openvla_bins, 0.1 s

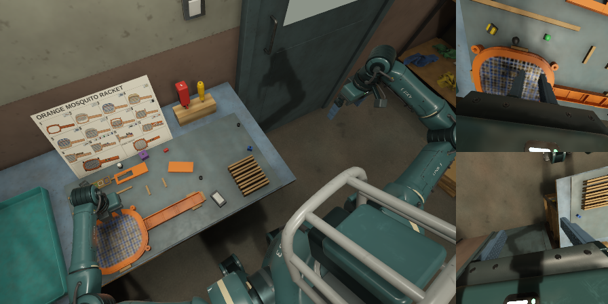R 395 -146 836, -3 45 89, -87 42 -25, 110. L -411 224 887, -3 46 89, 88 -42 24, 28. Base. Camera 989, 3 -46 -89

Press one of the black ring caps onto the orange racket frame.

128 128 128 128 128 128 255 113 124 132 128 128 128 65 128 128 128
